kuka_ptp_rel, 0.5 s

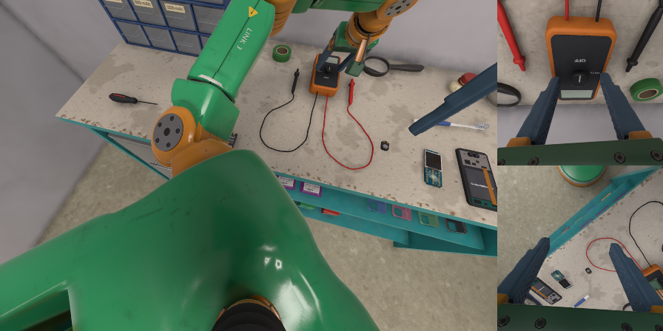R joints 162 -10 -131 52 -7 109 -133, 279 7 254, 0 0 -100, 0 100 0, 80. L joints -64 146 56 64 90 -78 80, 505 322 54, 27 38 -89, -81 59 1, 53. Torso joints 691. Camera 82 52 385, 19 33 -92, 87 -50 0

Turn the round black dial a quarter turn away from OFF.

R: PTP_REL {A1 -0.05, A2 -0.04, A3 -0.01, A4 -0.09, A5 -0.01, A6 0.04, A7 -0.01}
L: PTP_REL {A1 -0.77, A2 0.26, A3 -0.08, A4 -1.05, A5 0.13, A6 0.54, A7 -0.59}
L: GRIP(13.0)
